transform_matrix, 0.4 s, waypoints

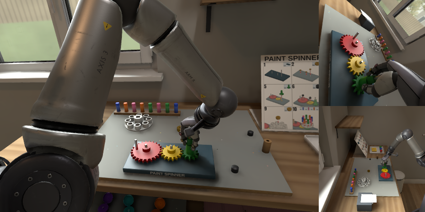R 285 -455 78, 2 0 -100, 99 16 2, 21, tips 13 22 104, 20 55 105, 5 56 105, -8 36 47. Base. Camera -146 -245 435, 87 -25 -43, -30 -95 -6
matrix: -0.157 0.987 0.020 0.285 0.988 0.157 -0.001 -0.455 -0.004 0.019 -1.000 0.078; gripper: 0.021; thumb: 0.013 0.022 0.104; index: 0.020 0.055 0.105; middle: 0.005 0.056 0.105; ring: -0.008 0.036 0.047
base: 0.000 0.000 0.000

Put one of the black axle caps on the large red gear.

matrix: -0.157 0.987 0.020 0.285 0.988 0.157 -0.001 -0.455 -0.004 0.019 -1.000 0.077; gripper: 0.030; thumb: 0.013 0.018 0.105; index: 0.020 0.061 0.105; middle: 0.005 0.060 0.105; ring: -0.008 0.034 0.053
